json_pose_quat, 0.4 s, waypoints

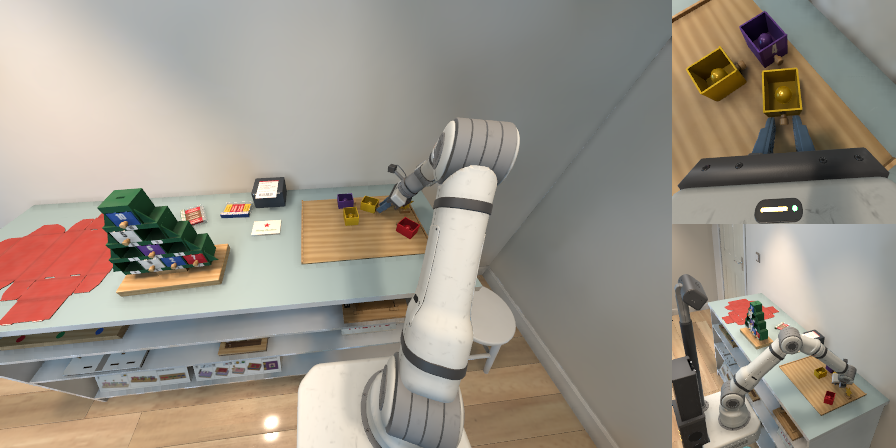R 659 -97 29, 30 48 -82, 86 -52 0, 24. Base. Camera 6 142 584, 72 -7 -69, -9 -100 0
{"arm": {"position": [0.659, -0.097, 0.029], "rotation": [0.145, -0.831, -0.470, -0.259], "gripper": 0.024}, "base": [0.000, 0.000, 0.000]}

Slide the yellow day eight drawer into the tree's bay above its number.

{"arm": {"position": [0.660, -0.096, 0.024], "rotation": [0.144, -0.831, -0.470, -0.259], "gripper": 0.000}}
